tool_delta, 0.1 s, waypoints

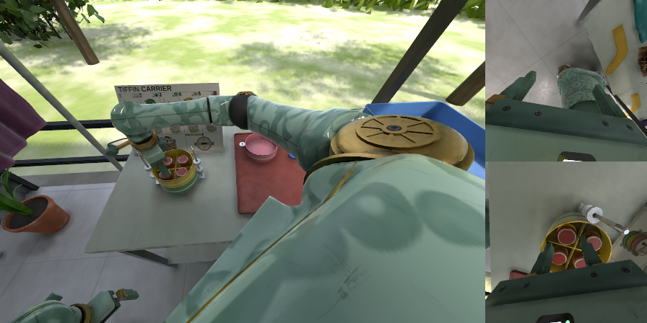R -279 458 334, 0 100 0, -64 0 77, 50. L -356 615 -58, 0 100 0, 65 0 76, 110. Base. Head -50 52. Camera 1384, 0 78 62, 100 0 0

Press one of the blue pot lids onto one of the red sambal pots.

R466489475500500513500 L500500499 B500500500
